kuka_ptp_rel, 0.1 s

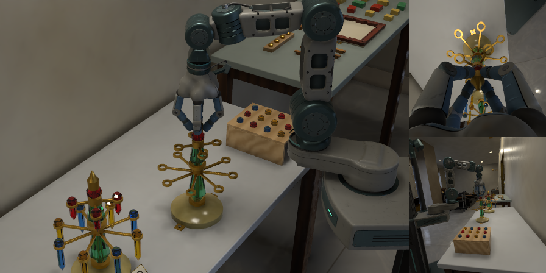R joints 20 -17 -6 112 -1 74 -87, 511 -70 289, 0 0 -100, 9 100 0, 21, tips 0 -20 156, 20 0 157, 0 20 157, -20 0 156. Torso joints 580. Base. Camera 561 1346 1142, -4 -85 -53, -100 4 2

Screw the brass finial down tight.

PTP_REL {A1 -1.69, A2 2.68, A3 -0.26, A4 0.29, A5 -0.09, A6 -0.06, A7 10.84}
GRIP(5.9)
SET_index({index_x 0.0, index_y 0.0, index_z -1.0})
SET_middle({middle_x 0.0, middle_y -1.0, middle_z -1.0})
SET_ring({ring_x 1.1, ring_y 0.0, ring_z 0.0})
